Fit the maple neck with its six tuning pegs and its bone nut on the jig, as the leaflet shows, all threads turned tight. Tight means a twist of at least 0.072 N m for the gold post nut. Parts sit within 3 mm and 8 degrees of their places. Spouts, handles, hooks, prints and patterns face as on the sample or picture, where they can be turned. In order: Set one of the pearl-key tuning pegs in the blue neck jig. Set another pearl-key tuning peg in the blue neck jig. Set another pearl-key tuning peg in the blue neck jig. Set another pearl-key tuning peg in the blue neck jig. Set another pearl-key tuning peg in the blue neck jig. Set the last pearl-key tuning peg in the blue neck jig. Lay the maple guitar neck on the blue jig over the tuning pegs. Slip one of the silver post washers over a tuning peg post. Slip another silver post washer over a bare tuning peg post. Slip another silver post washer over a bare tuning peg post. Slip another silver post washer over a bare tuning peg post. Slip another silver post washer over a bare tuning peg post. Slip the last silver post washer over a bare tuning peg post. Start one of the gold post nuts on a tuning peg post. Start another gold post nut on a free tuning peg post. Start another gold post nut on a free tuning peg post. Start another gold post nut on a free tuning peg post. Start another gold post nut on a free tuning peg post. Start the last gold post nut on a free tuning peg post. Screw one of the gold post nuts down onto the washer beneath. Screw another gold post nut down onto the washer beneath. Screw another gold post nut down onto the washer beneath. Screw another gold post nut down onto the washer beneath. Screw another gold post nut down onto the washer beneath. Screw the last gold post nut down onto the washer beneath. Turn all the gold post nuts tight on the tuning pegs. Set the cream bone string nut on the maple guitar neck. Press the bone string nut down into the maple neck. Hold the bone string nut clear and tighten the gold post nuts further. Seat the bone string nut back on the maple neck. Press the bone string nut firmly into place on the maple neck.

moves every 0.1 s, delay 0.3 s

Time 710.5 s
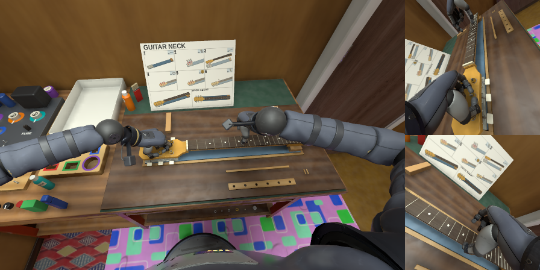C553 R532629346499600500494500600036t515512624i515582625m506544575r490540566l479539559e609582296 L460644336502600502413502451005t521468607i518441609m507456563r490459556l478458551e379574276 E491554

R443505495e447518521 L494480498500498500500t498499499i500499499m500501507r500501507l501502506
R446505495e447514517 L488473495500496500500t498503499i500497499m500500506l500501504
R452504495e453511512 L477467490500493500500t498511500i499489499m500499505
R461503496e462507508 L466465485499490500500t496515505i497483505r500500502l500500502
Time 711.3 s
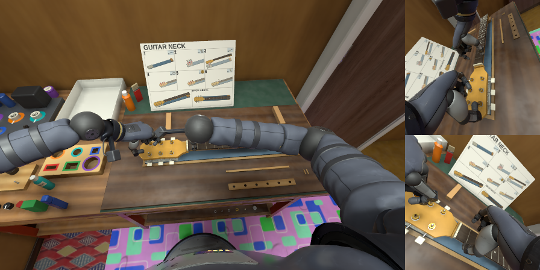C553 R488633343500600500494500600036t515512624i515582626m506544575r490540566l479539559e571594312 L446625330501600501423502437032t515485611i515420612m507456574r490460565l479461558e368563262 E491554

L454500480499485500500
L462502484499488500500t501500500
L474502490499492501500
L484501494499495501500
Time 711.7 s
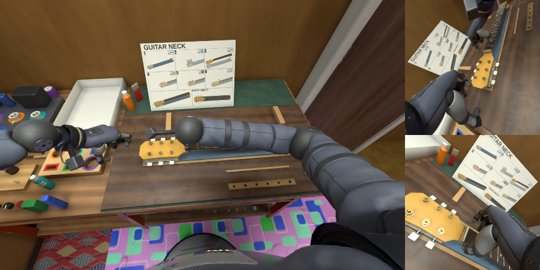C553 R486633343500600500494500600036t515512624i515582626m506544575r490540566l479539559e569594312 L426622322500600501439500421037t514489613i515418613m507456574r490460566l478461559e361556241 E491554

L493501497
L498501499500499500500
hold
hold
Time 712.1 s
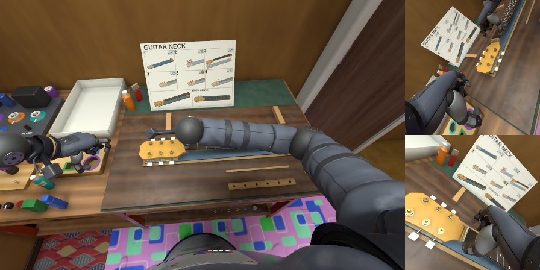C553 R486633343499600500494500600036t515512624i515582626m506544575r490540566l479539559e569594312 L415622318499600500448499415037t515489613i515418613m507456574r490460566l478461560e360554233 E491554

R500505500
R500509500
R500511499
R500512499
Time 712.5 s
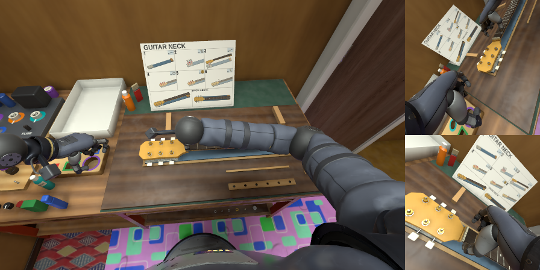C553 R486633343499600500494500600036t515512624i515582626m506544575r490540566l479539559e569595312 L415622318500600500448500415037t515489613i515418613m507456574r490460566l478461560e360554233 E491554

R500512499
R501510500
hold
R500502500
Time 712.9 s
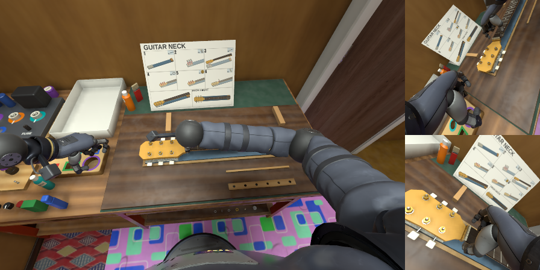C553 R486637342499600500493500600036t515512624i515582626m506544575r490540566l479539559e569596311 L415622318499600500448500415037t515489613i515418613m507456574r490460566l478461560e360554233 E491554

hold
Rt500505500i500495500
hold
Rt500505500i500495500
Rt500504500i500495500
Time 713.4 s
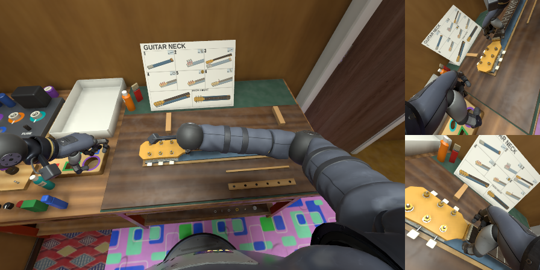C553 R486639342499600500494500600036t515512624i515582626m506544575r490540566l479539559e569597310 L415622318499600500448500415037t515489613i515418613m507456574r490460566l478461560e360554233 E491554

Rt500504500i500495500
Ri500495500
Rt500504500i500499500
Rt500502500i500496499m500500499r500500499
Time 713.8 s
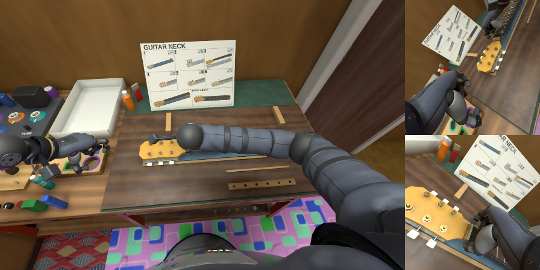C553 R486639342499600500494500600027t515518624i515575626m506544575r490540566l479539559e569597310 L415622318499600500448500415037t515489613i515418613m507456574r490460566l478461560e360554233 E491554

Rt500506499i500491498m500500497r500500497l500500498
Rt500507499i501490498
Rt500508499m500500497r500500497l501500497
Rm500500497r500500497
Ri501491499m500500497r500500497l501501498
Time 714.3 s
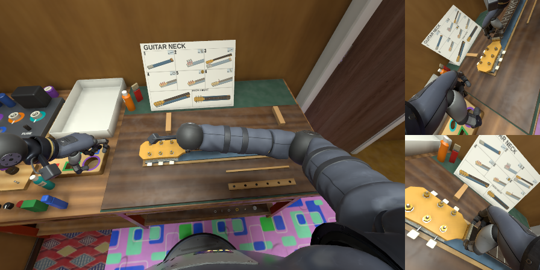C553 R486639342499600500494500600024t515519624i515573625m506544572r490540564l479539558e569597310 L415622318499600500448500415037t515489613i515418613m507456574r490460566l478461560e360554233 E491554

Rm500500497r500500497l500500498
hold
Rm500500497r500501497l500500498
R501500499
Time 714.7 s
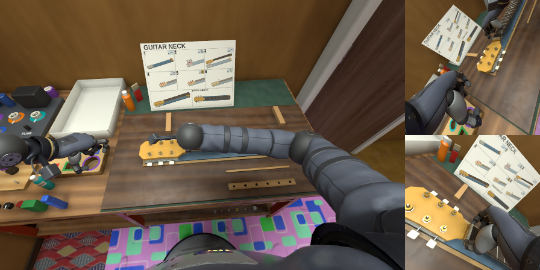C553 R486639342499600500494500600024t515520624i515573625m506544569r490540561l479540555e569597310 L415622318499600500448500415037t515489613i515418613m507456574r490460566l478461560e360554233 E491554

R501497499m500500497r500501498l500501498
R500494500
R500490500m500501498r500501498
R500489500
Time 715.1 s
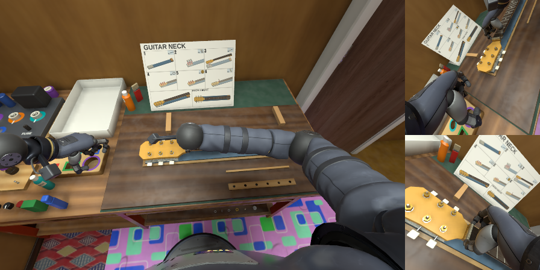C553 R486639342499600500494500600024t515520624i515574626m506544566r490541558l479540553e569597310 L415622318499600500448500415037t515489613i515418613m507456574r490460566l478461560e360554233 E491554

R500490500m500501499r499501499l500501499
R500494500
hold
Rr500501499
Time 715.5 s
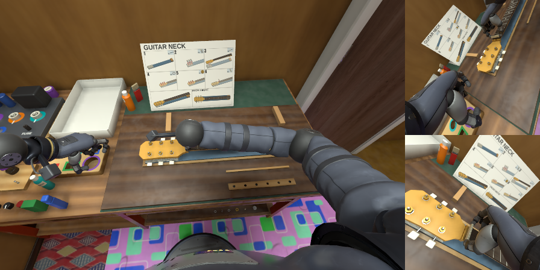C553 R486634342499600500494500600024t515520624i515573626m506545563r490542556l478541552e569595312 L415622318499600500448500415037t515489613i515418613m507456574r490460566l478461560e360554233 E491554

hold
hold
R500506500t501513498i501485497r500500501
R499510500t502519496i502480495e500500500
R499511500t502520495r500501500
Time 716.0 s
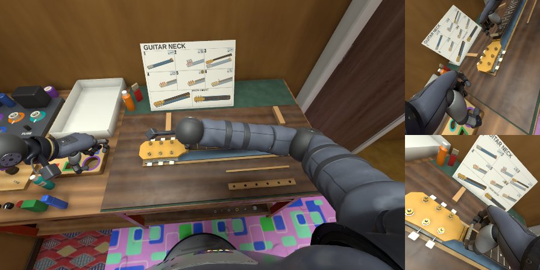C553 R486633342499600500494500600024t515520624i515573626m506545563r490543556l478541551e569595312 L415622318499600500448500415037t515489613i515418613m507456574r490460566l478461560e360554233 E491554

R499509500t502522495i503479495
R500507499
R501503500i502478494
hold
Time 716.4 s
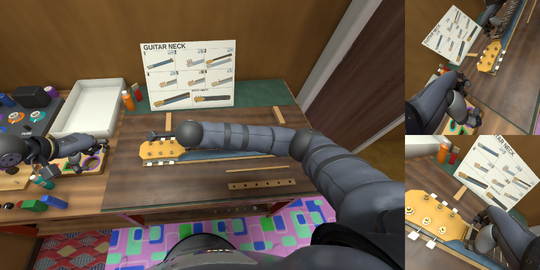C553 R486637342499600500493500600023t515520624i515572626m506545563r490543556l478541551e569596311 L415622318499600500448500415037t515489613i515418613m507456574r490460566l478461560e360554233 E491554

R501501500
hold
R501502500
hold
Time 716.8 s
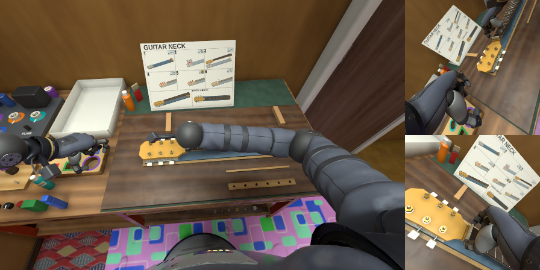C553 R486637342499600500494500600023t515520624i514572625m506545563r490543556l478541551e569596311 L415622318499600500448500415037t515489613i515418613m507456574r490460566l478461560e360554233 E491554

R500503500
R500504500
hold
R500504500
Rt500521495
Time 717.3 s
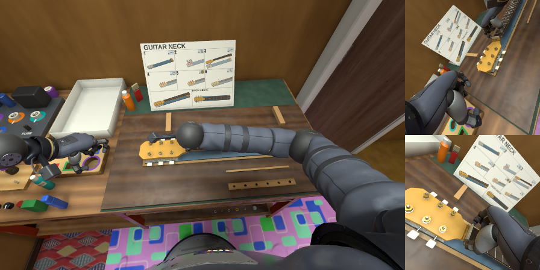C553 R486638343499600500494500600023t516520624i514572625m506545563r490543556l478541551e569596311 L415622318499600500448500415037t515489613i515418613m507456574r490460566l478461560e360554233 E491554

hold
hold
R501504500
hold
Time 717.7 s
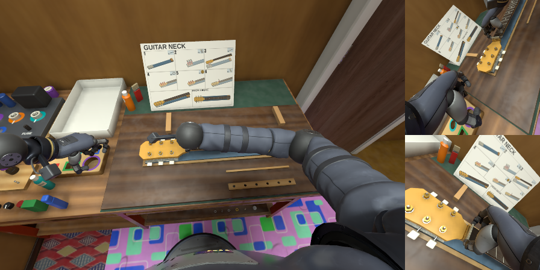C553 R486638343499600500494500600023t515520624i514572625m506545563r490543556l478541551e569596311 L415622318499600500448500415037t515489613i515418613m507456574r490460566l478461560e360554233 E491554

R501502499
L501501500
hold
hold
